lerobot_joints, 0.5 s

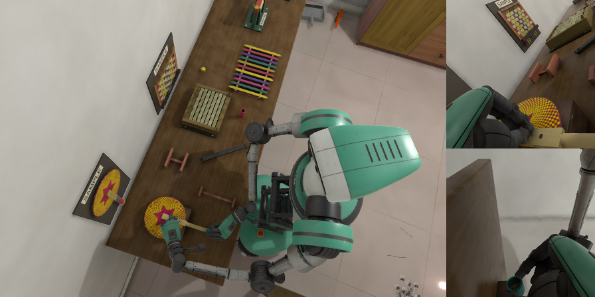R joints 58 5 -105 93 -30 -53 44, 408 219 51, 82 11 -56, 10 94 33, 8, tips 15 29 124, 15 61 125, 7 43 72, -10 41 63, -21 39 58. L joints 33 31 -16 70 92 -67 -72, 574 200 68, 19 -38 -90, -40 81 -43, 0, tips 17 -50 122, 25 -54 126, 6 -49 123, -10 -43 56, -22 -42 51. Torso joints 291. Base. Camera 406 316 1413, 0 -35 -94, -99 -15 5
{"right_j1.pos": 58.5, "right_j2.pos": 5.3, "right_j3.pos": -105.5, "right_j4.pos": 93.1, "right_j5.pos": -29.8, "right_j6.pos": -53.3, "right_j7.pos": 44.4, "right_grip.pos": 9, "right_thumb_x.pos": 14.8, "right_thumb_y.pos": 28.9, "right_thumb_z.pos": 123.9, "right_index_x.pos": 15.3, "right_index_y.pos": 61.3, "right_index_z.pos": 125.5, "right_middle_x.pos": 6.7, "right_middle_y.pos": 43.2, "right_middle_z.pos": 71.7, "right_ring_x.pos": -9.8, "right_ring_y.pos": 40.6, "right_ring_z.pos": 63.3, "right_little_x.pos": -21.2, "right_little_y.pos": 38.9, "right_little_z.pos": 57.5, "left_j1.pos": 33.3, "left_j2.pos": 30.9, "left_j3.pos": -15.9, "left_j4.pos": 70.2, "left_j5.pos": 92.0, "left_j6.pos": -66.7, "left_j7.pos": -72.4, "left_grip.pos": 0, "left_thumb_x.pos": 16.7, "left_thumb_y.pos": -50.4, "left_thumb_z.pos": 122.2, "left_index_x.pos": 25.1, "left_index_y.pos": -54.0, "left_index_z.pos": 126.0, "left_middle_x.pos": 6.2, "left_middle_y.pos": -48.5, "left_middle_z.pos": 123.2, "left_ring_x.pos": -10.2, "left_ring_y.pos": -43.3, "left_ring_z.pos": 56.0, "left_little_x.pos": -21.8, "left_little_y.pos": -41.9, "left_little_z.pos": 51.1, "t1.pos": 291.1, "forward.pos": 0.0, "left.pos": 0.0, "turn_left.pos": 0.0}

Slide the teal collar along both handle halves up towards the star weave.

{"right_j1.pos": 58.5, "right_j2.pos": 5.2, "right_j3.pos": -105.5, "right_j4.pos": 92.8, "right_j5.pos": -29.7, "right_j6.pos": -53.1, "right_j7.pos": 44.5, "right_grip.pos": 0, "right_thumb_x.pos": 18.1, "right_thumb_y.pos": 58.1, "right_thumb_z.pos": 112.3, "right_index_x.pos": 21.1, "right_index_y.pos": 30.5, "right_index_z.pos": 110.4, "right_middle_x.pos": 6.7, "right_middle_y.pos": 43.3, "right_middle_z.pos": 66.1, "right_ring_x.pos": -9.7, "right_ring_y.pos": 40.5, "right_ring_z.pos": 57.9, "right_little_x.pos": -20.6, "right_little_y.pos": 39.7, "right_little_z.pos": 53.1, "left_j1.pos": 33.4, "left_j2.pos": 30.6, "left_j3.pos": -16.2, "left_j4.pos": 69.2, "left_j5.pos": 91.8, "left_j6.pos": -66.7, "left_j7.pos": -72.8, "left_grip.pos": 0, "left_thumb_x.pos": 16.5, "left_thumb_y.pos": -61.3, "left_thumb_z.pos": 117.3, "left_index_x.pos": 22.2, "left_index_y.pos": -44.7, "left_index_z.pos": 121.9, "left_middle_x.pos": 5.6, "left_middle_y.pos": -42.7, "left_middle_z.pos": 120.5, "left_ring_x.pos": -10.7, "left_ring_y.pos": -42.8, "left_ring_z.pos": 56.6, "left_little_x.pos": -21.4, "left_little_y.pos": -41.9, "left_little_z.pos": 51.1, "t1.pos": 290.8, "forward.pos": 0.0, "left.pos": 0.0, "turn_left.pos": 0.0}
